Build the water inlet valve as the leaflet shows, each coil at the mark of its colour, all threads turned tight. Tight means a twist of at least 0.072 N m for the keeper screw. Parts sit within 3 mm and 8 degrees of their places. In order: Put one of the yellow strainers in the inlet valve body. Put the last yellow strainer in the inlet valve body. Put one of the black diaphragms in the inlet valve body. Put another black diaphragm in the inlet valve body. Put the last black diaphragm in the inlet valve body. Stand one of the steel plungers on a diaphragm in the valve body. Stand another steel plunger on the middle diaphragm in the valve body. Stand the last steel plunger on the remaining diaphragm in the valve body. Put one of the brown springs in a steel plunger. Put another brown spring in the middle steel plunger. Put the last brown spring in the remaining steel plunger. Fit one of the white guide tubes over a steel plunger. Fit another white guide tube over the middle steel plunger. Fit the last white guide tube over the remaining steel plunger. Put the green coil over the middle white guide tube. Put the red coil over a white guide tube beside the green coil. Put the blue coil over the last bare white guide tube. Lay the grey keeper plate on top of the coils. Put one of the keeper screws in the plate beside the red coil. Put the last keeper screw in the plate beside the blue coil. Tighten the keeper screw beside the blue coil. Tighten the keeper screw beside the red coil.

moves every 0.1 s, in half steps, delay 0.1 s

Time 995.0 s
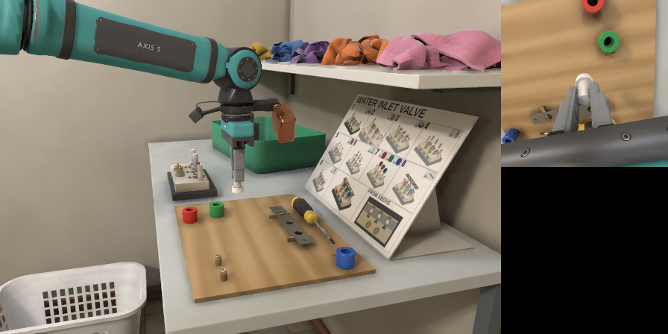C517 R492568456500600499474501597015

R433478630
R433478630
R431480631
R432484628
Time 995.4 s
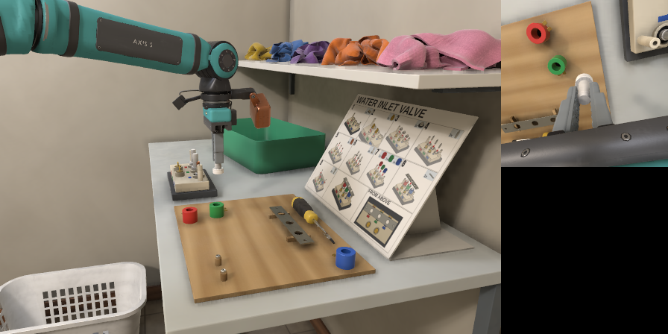C517 R479564480500600499474501597015

R435488624
R443492610
R452496592
R467506563
